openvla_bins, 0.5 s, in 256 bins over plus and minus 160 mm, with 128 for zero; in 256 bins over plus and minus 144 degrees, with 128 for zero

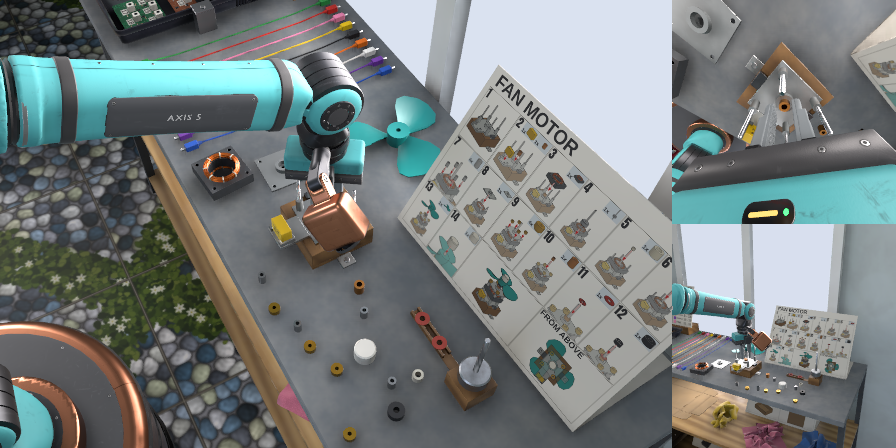R -16 -36 1067, 0 59 81, 100 8 -6, 23. Camera 926, 0 -58 -81

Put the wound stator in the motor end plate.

111 86 87 128 120 117 146
